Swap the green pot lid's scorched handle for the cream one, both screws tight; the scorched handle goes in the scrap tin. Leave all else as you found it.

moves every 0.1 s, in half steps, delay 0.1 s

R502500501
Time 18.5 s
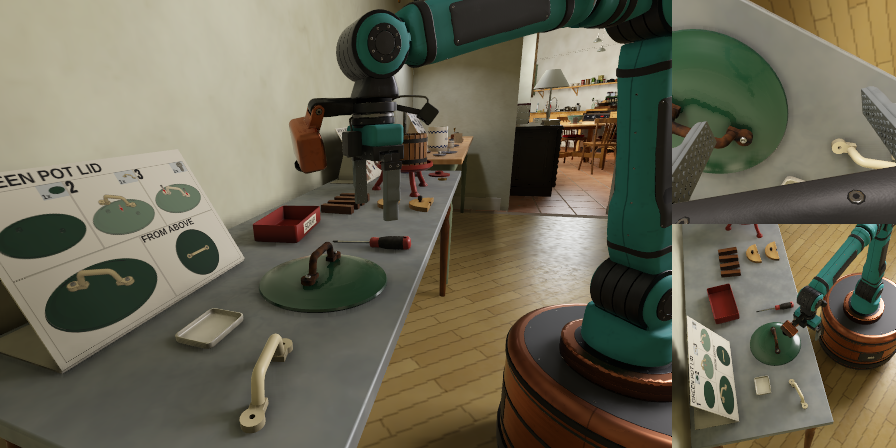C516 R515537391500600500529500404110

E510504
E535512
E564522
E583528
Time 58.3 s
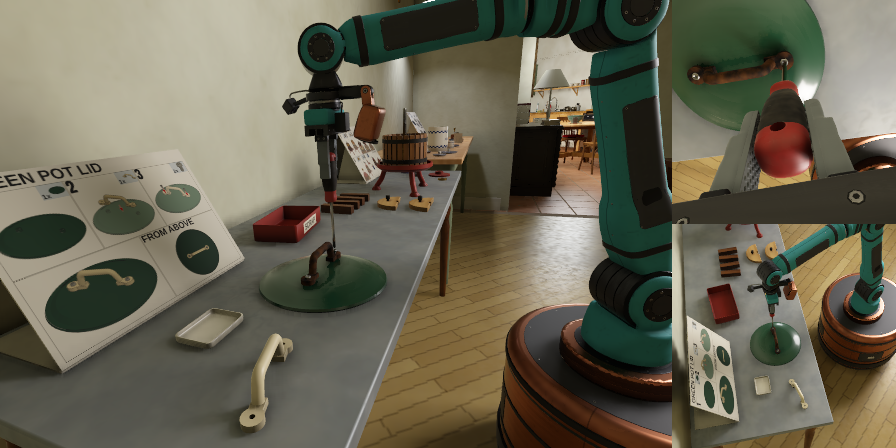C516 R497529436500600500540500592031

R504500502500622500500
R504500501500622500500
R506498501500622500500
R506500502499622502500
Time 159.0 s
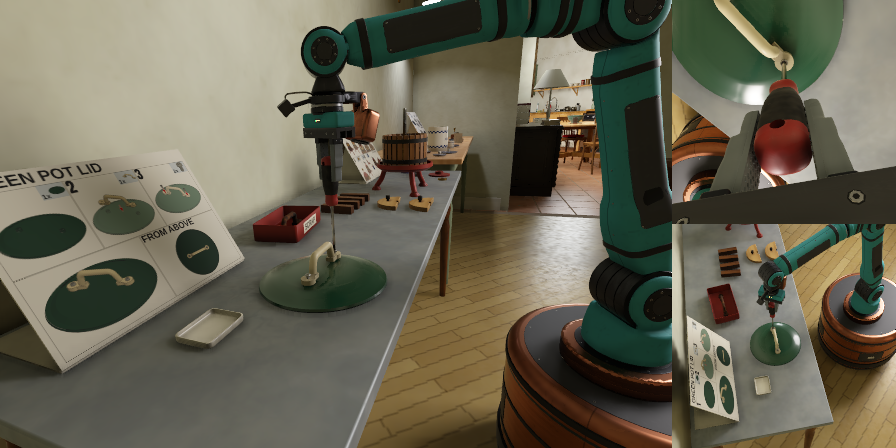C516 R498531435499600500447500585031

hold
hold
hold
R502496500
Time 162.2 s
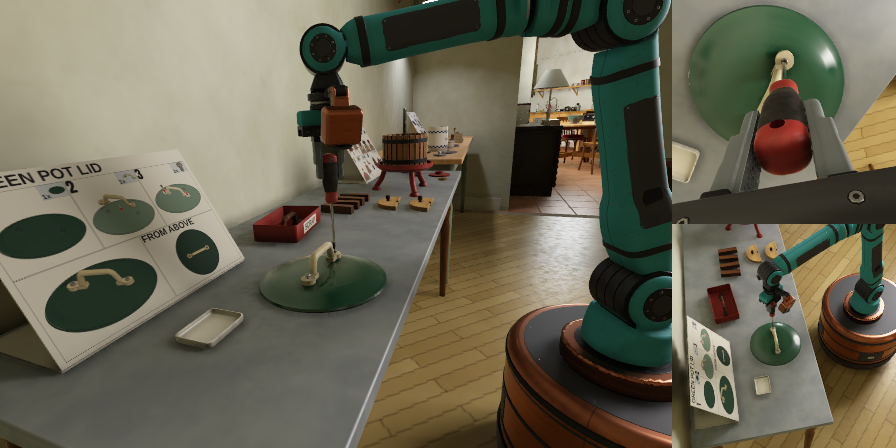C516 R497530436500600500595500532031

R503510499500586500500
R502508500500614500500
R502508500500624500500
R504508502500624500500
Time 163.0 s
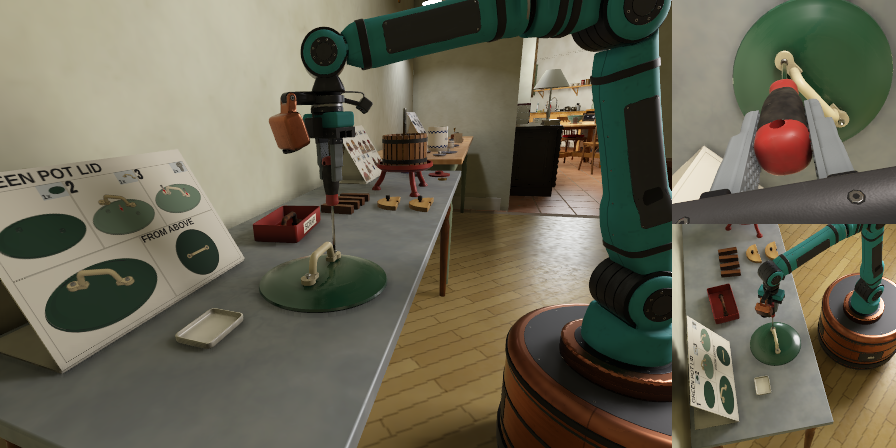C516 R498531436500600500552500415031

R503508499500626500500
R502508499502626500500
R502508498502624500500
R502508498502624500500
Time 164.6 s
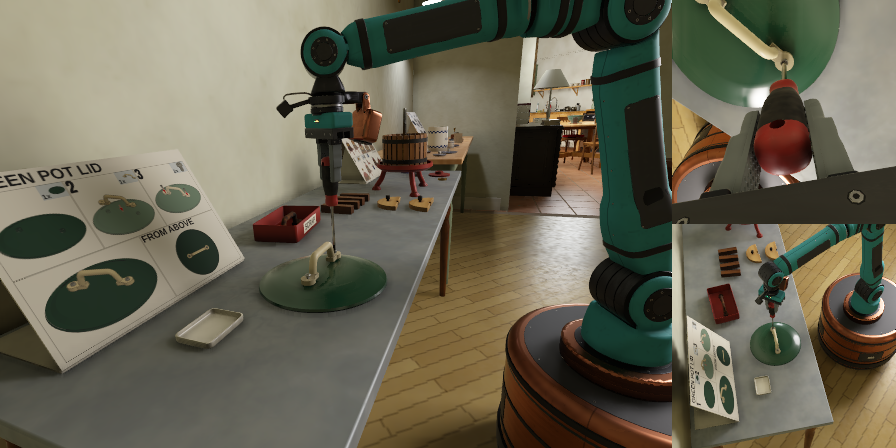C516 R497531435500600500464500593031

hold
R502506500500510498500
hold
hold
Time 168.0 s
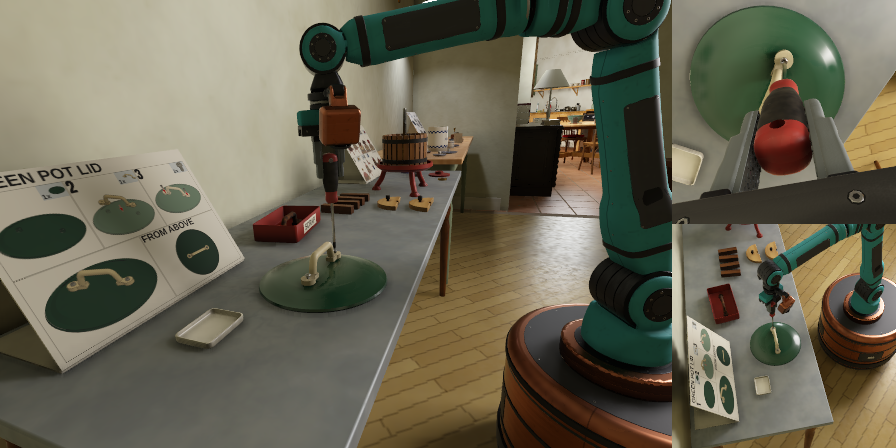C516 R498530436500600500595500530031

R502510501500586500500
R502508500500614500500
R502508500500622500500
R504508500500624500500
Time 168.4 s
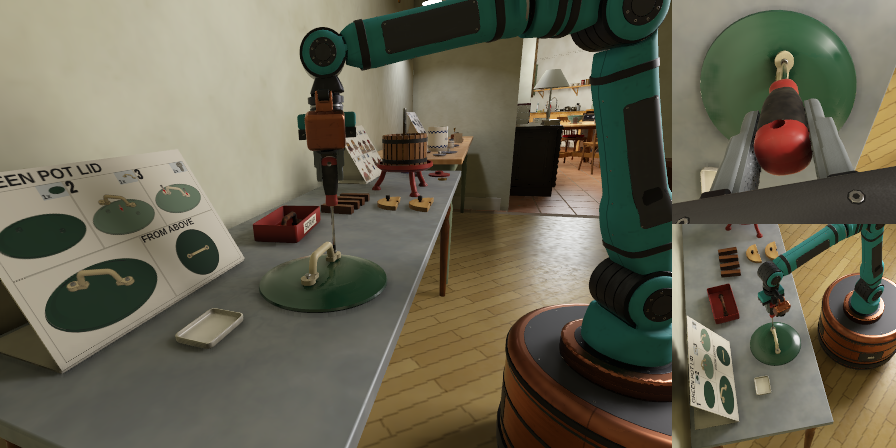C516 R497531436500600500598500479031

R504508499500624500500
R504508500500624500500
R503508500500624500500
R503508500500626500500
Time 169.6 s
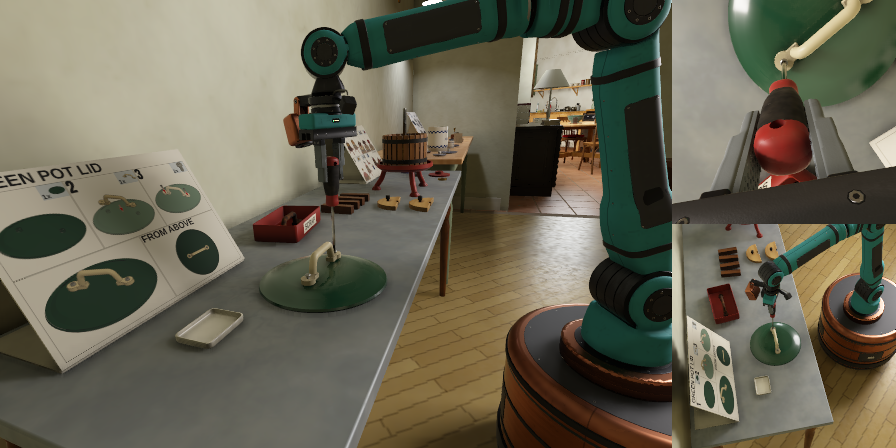C516 R498531435500600500412500452031

R502508501500624500500
R502508500500624500500
R500508500500624498500
R500508500500626498500
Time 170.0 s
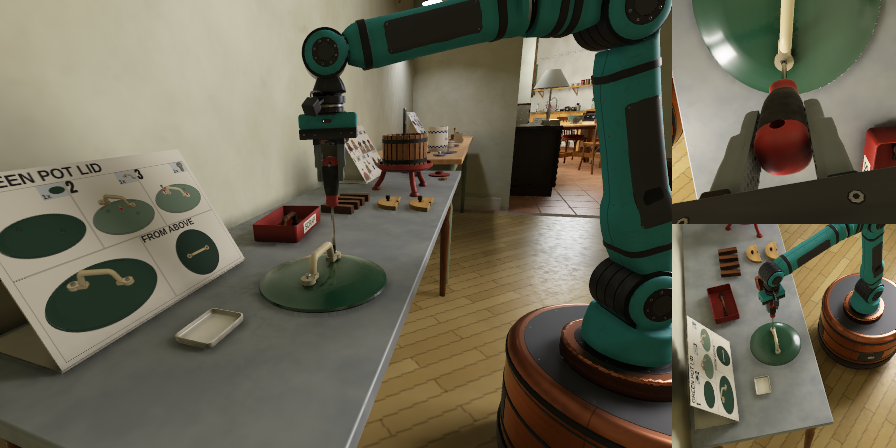C516 R498531435499600500405499530031

R502508499499626498500
R502508499500624500500
R501508499501616499500
R500508500501580498500
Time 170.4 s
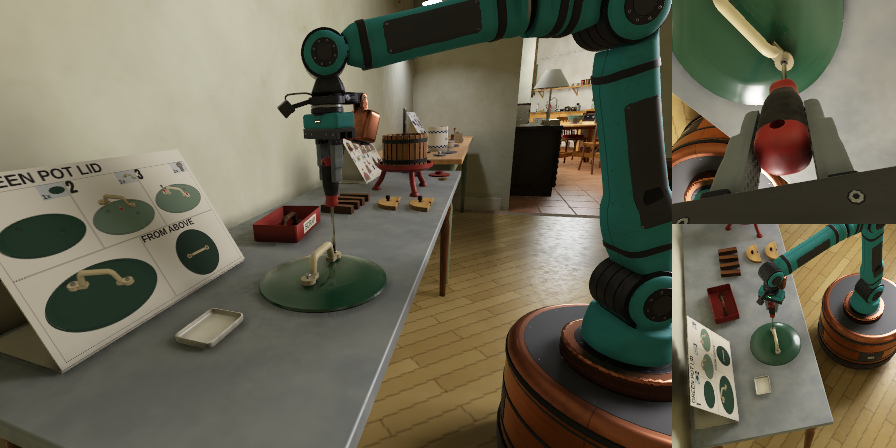C516 R498531435499600500447500585031

hold
hold
R502506500500502500500
hold
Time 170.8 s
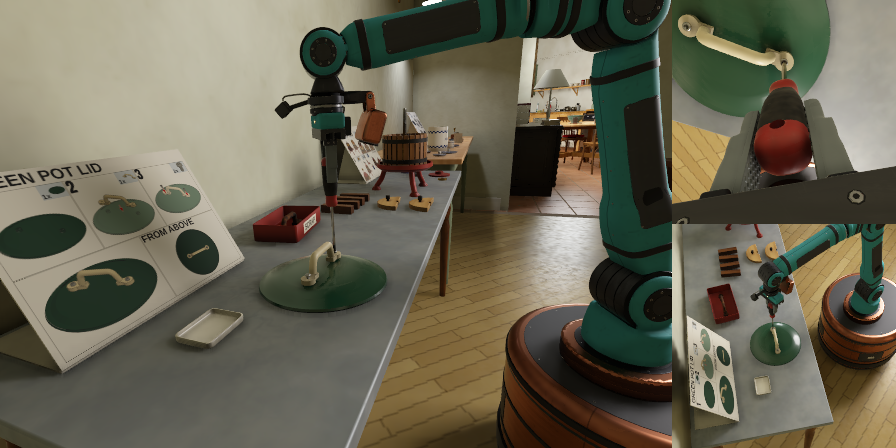C516 R497531435500600500480500598031

R502502500
R502492500
R502486500500476500500
R504486501500434500500
R504494499500396500500
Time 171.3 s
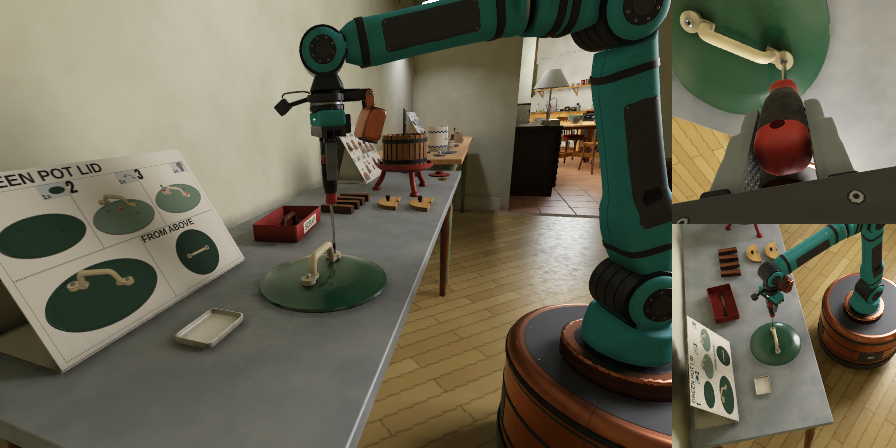C516 R497530435500600500470500596031

R503500499500380500500
R503500499500378500500
R503500500500378500500
R503498501500378500500
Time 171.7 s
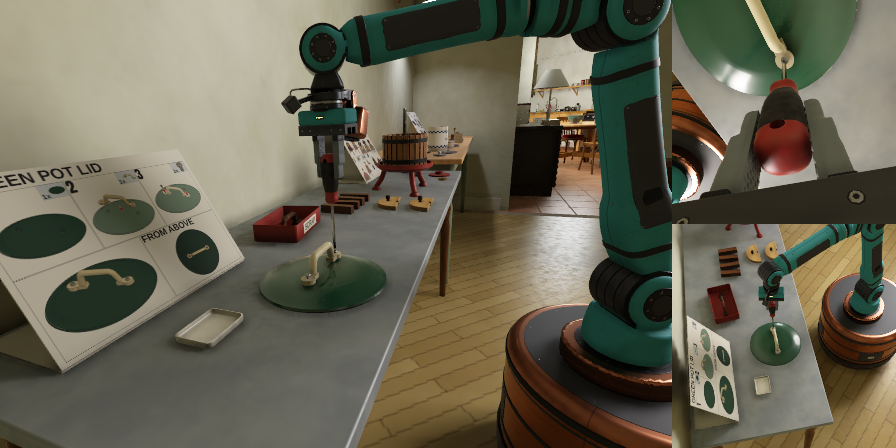C516 R498530435501600500408500539031

R503500501501378502500
R502500500500378502500
R504500500500378500500
R504500501500378500500
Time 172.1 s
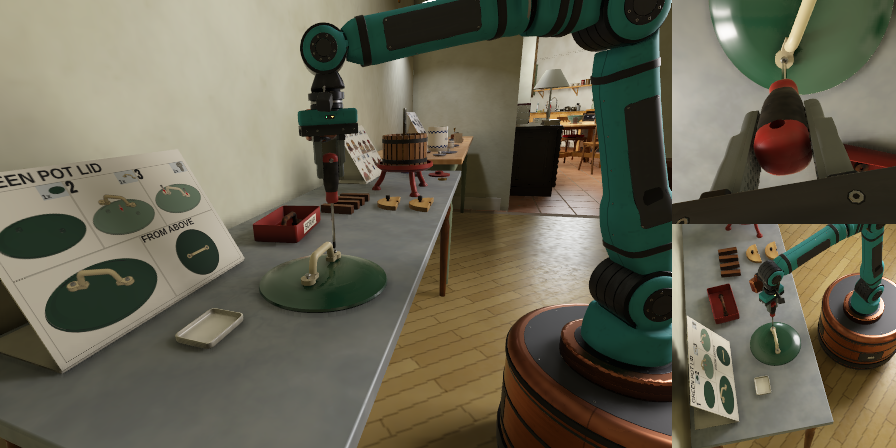C516 R498529435500600500408500460031

R502500501500378500500
R502500501499378502500
R501500501499378501500
R503500501500378500500
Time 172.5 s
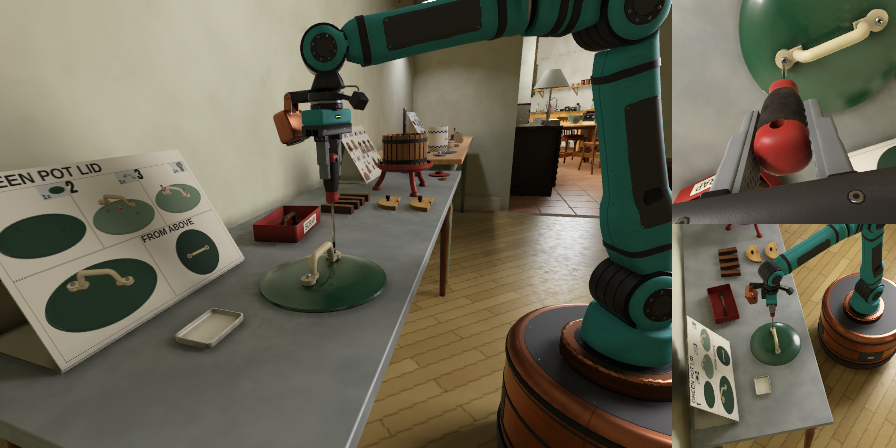C516 R498530436500600500465500406031

R503500501500378500500
R502500500500378500500
R502500500498378500500
R500500500498378500500
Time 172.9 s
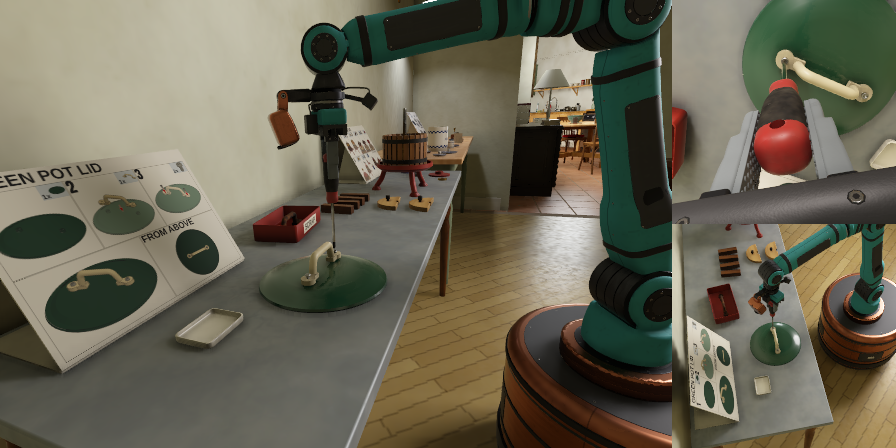C516 R498530436500600500534500406031

R500500500500378500500
R500500500500378500500
R503500500500376500500
R503500501500376500500
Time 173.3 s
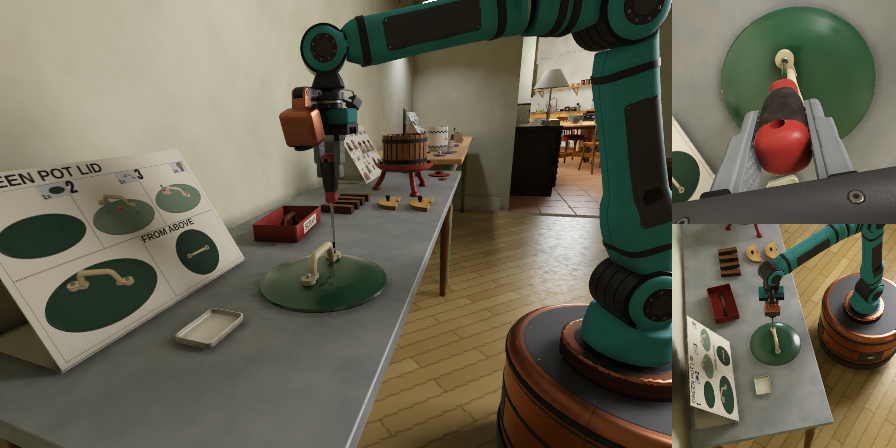C516 R498530436500600500595500470031

R502500499500378500500
R500504500500402500500
R500516500500444498500
R502520501501506498500
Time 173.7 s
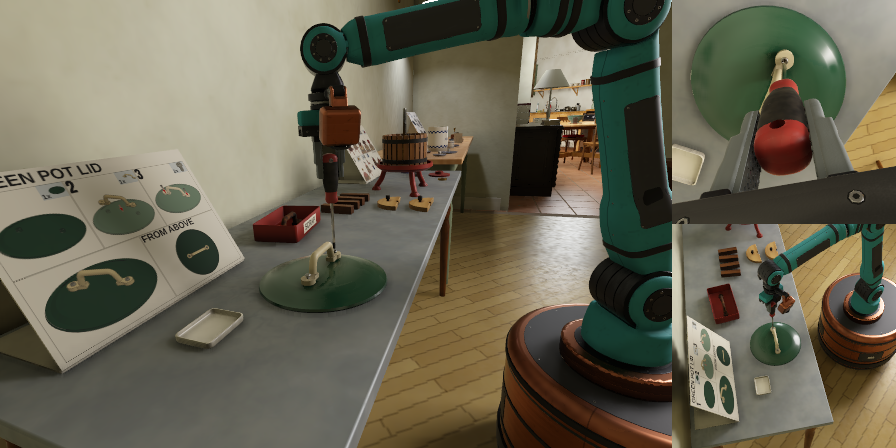C516 R497530436500600500595500530031

R503514499500564500500
R504508501500604500500
R502508500500620500500
R502508500500624500500
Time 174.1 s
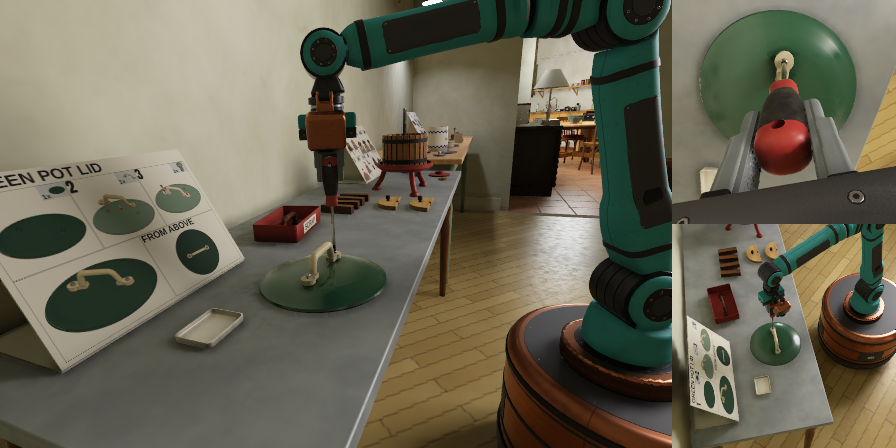C516 R498531436500600499598500479031

R502508500502624500500
R503508501500624500500
R503506500500626500500
R503506500500626500500
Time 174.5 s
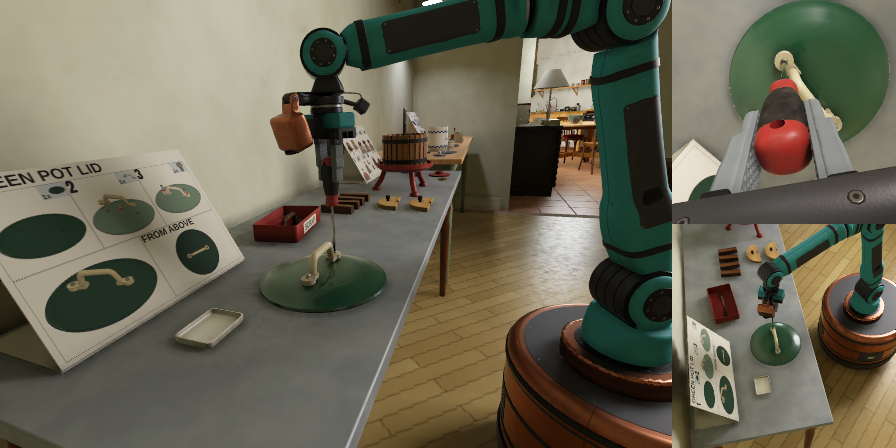C516 R498531436500600499561499421031

R503508499503624499500
R503508499502624501500
R504508499502624500500
R504508500500624500500
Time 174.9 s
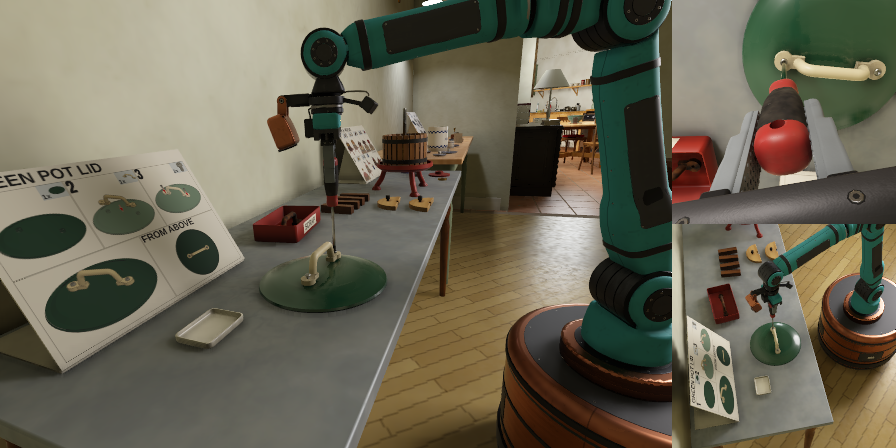C516 R498531436500600500484500401031

R502508499500624500500
R502506499501626497500
R502508499500626497500
R501508498501624498500
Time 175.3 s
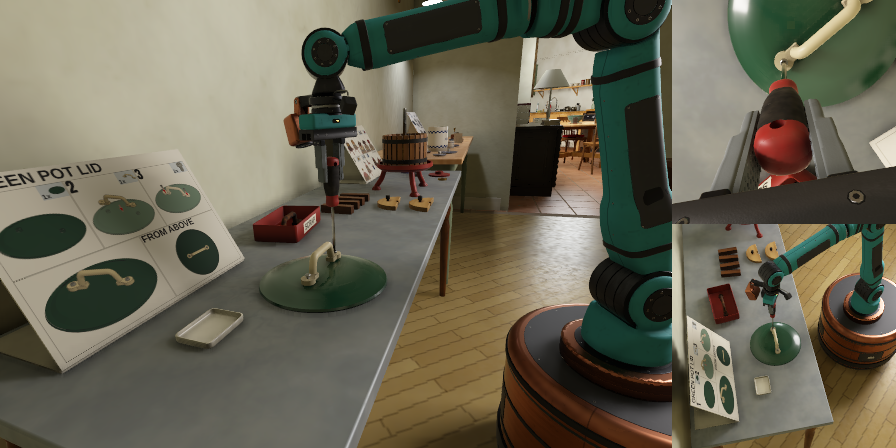C516 R498531436500600500418499443031

R503508499501624498500
R501508498501624498500
R502508500500624498500
R502508500500624498500
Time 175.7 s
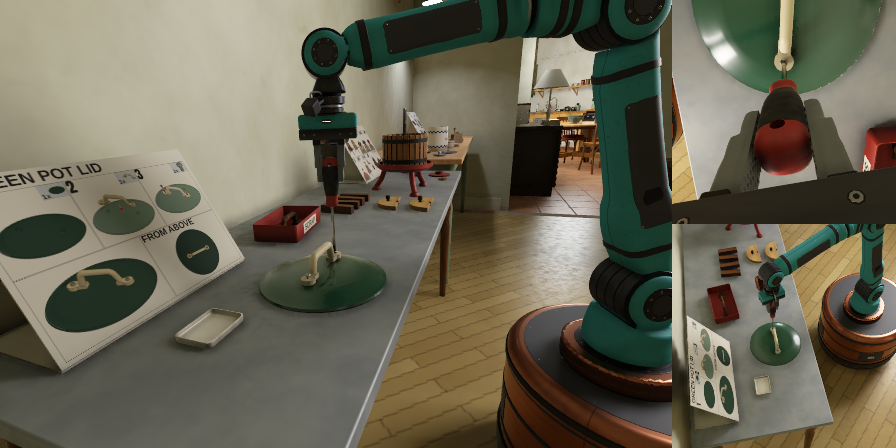C516 R498531435500600500405500530031

R502508499499626498500
R500508500499626498500
R500506500500624497500
R500506500500600500500
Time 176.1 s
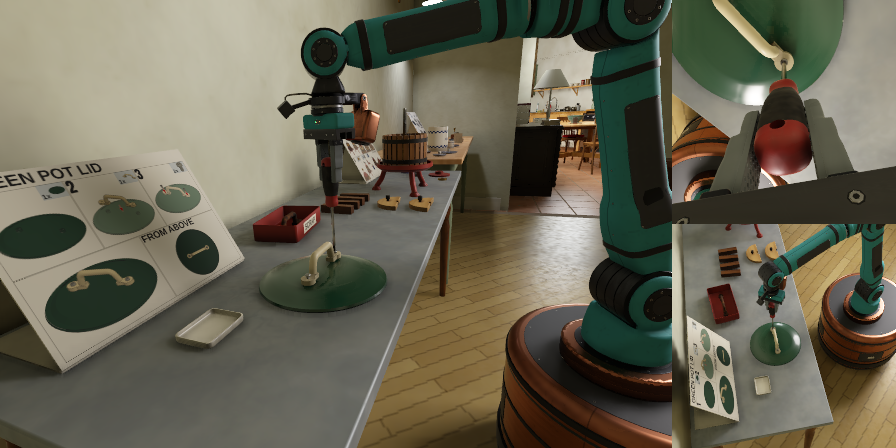C516 R498532435500600500447500585031

R503506499500558500500
hold
hold
hold
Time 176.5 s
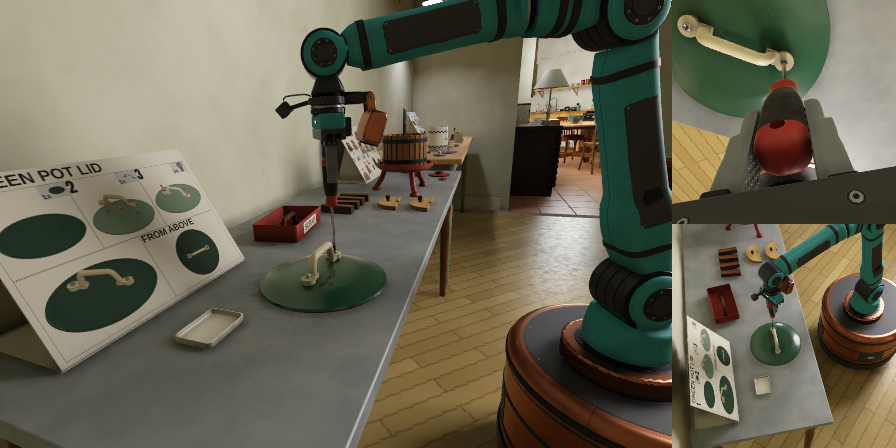C516 R498532435500600500480500598031

R502496500
R502488500500494498500
R502486500500456500500
R502492498500412500500
R502496499500386500500
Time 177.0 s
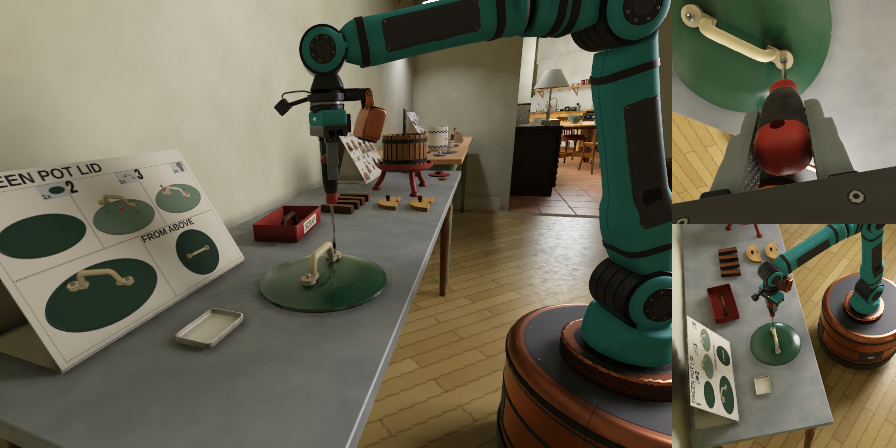C516 R498530435500600500455500589031

R503498499500378500500
R503500500500378500500
R503500500500378500500
R503500501500378500500
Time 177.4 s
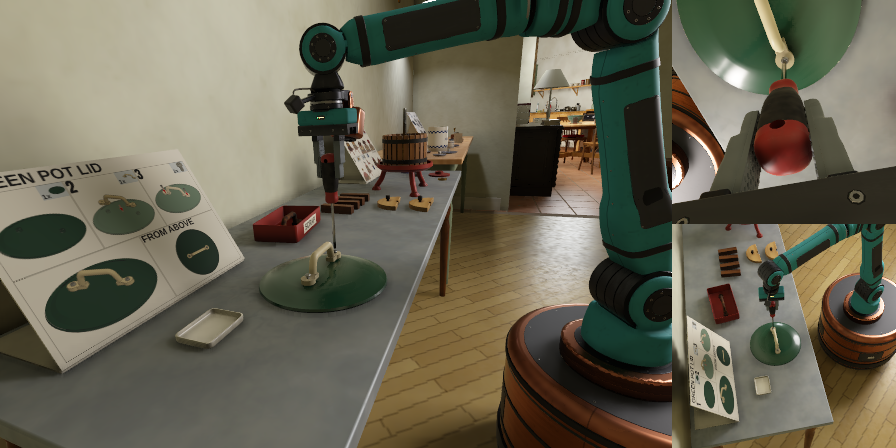C516 R498530435501600500408500539031

R503500501501378502500
R504500500500378502500
R504500500500378502500
R504500501500378500500
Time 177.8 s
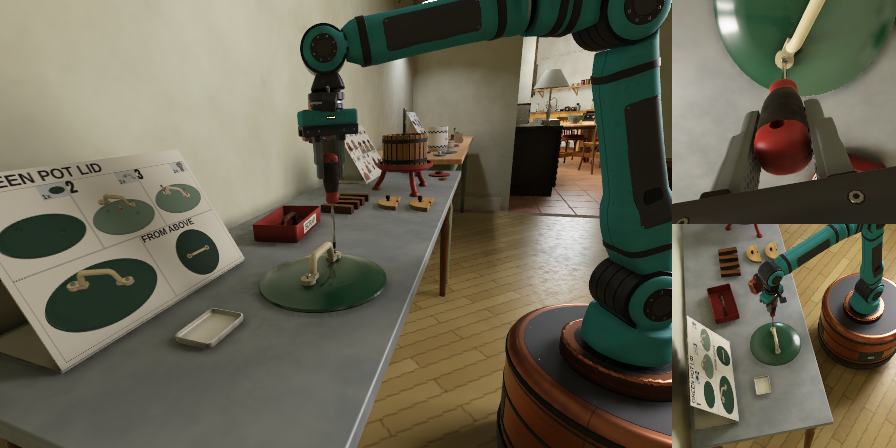C516 R498530435500600500408500460031

R502500501500378500500
R502500501500378500500
R501500502500378500500
R503500501498378501500
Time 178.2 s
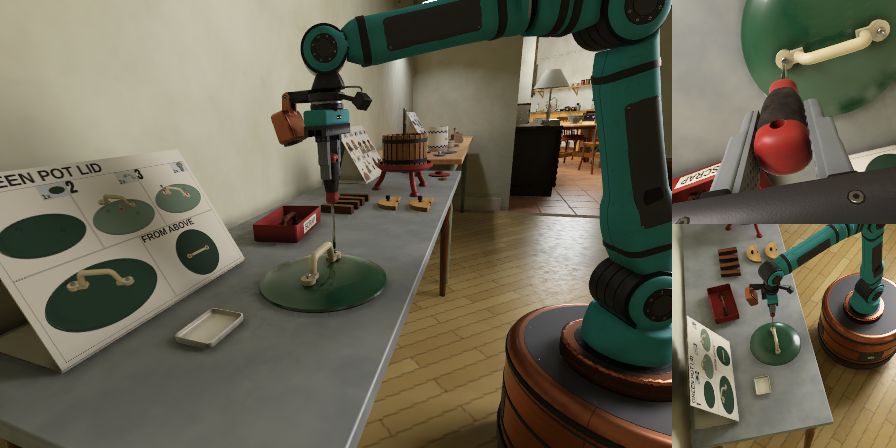C516 R498530436500600501465500406031

R502500499498378501500
R502500500500378500500
R500500500500378500500
R500500500500378500500
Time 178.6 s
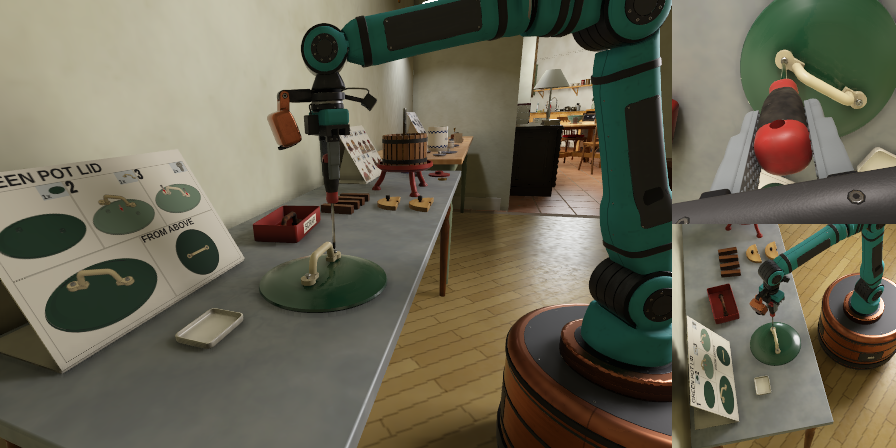C516 R498530436500600500552500415031

R502500501498378499500
R501500501500376500500
R500500500500376500500
R502500499500378500500
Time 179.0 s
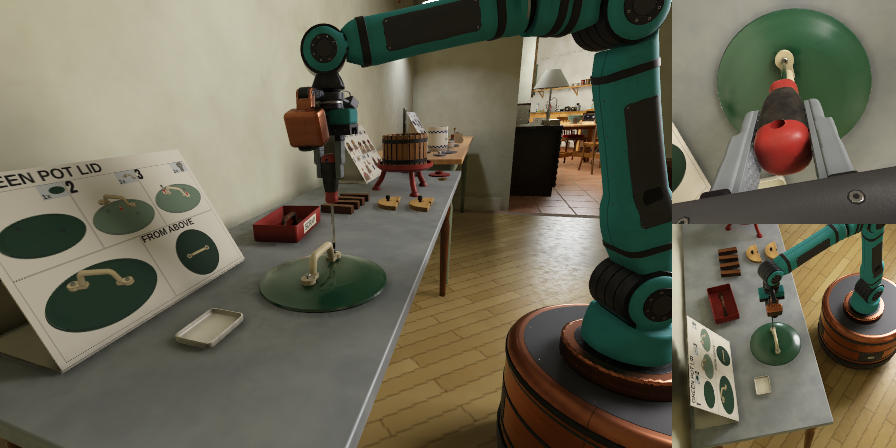C516 R498530436500600500595500470031

R502502500500386500500
R502510500500422500500
R502518500500472498500
R502516501501538498500
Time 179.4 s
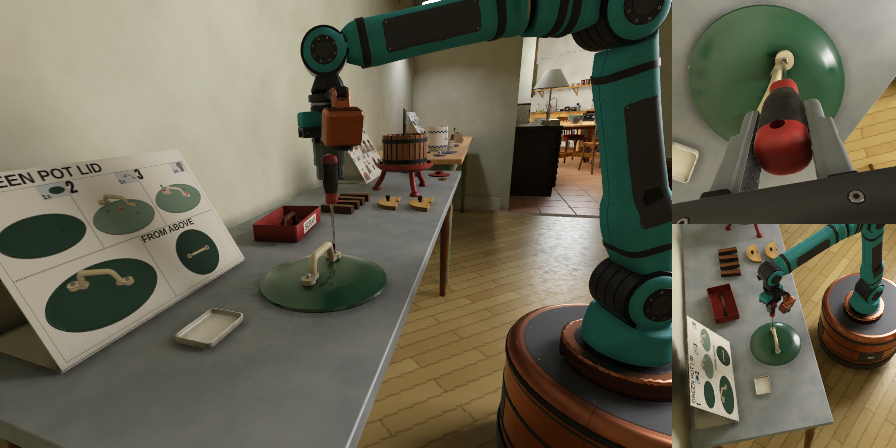C516 R498531436500600499595500532031

R502508501500586500500
R502506500500614500500
R502506500502622500500
R502506500502624500500
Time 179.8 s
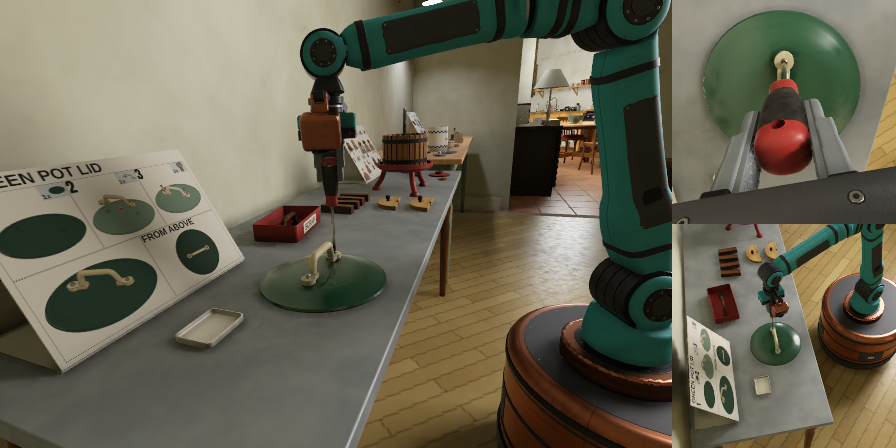C516 R498532436500600499598500479031

R503506501500624500500
R503506501500624500500
R503506500500624500500
R504506498503626500500
